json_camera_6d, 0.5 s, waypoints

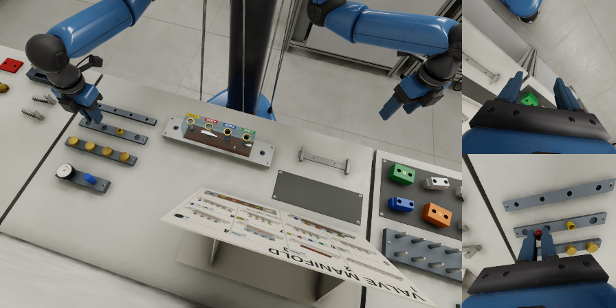R -384 -104 743, -4 45 89, 95 29 -10, 14. L 442 -115 705, -3 44 90, 95 -25 16, 64. Base. Camera 1534, 3 -44 -90
{"right": {"position": [-0.384, -0.104, 0.743], "rotation": [0.300, -0.844, 0.444, 0.953, 0.286, -0.100], "gripper": 0.014}, "left": {"position": [0.442, -0.115, 0.705], "rotation": [-0.297, -0.862, 0.411, 0.954, -0.253, 0.159], "gripper": 0.064}, "base": [0.000, 0.000, 0.000]}

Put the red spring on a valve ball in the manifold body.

{"right": {"position": [-0.193, -0.102, 0.693], "rotation": [0.291, -0.812, 0.505, 0.955, 0.278, -0.104], "gripper": 0.000}, "left": {"position": [0.442, -0.115, 0.705], "rotation": [-0.297, -0.862, 0.411, 0.954, -0.253, 0.159], "gripper": 0.064}, "base": [0.000, 0.000, 0.000]}
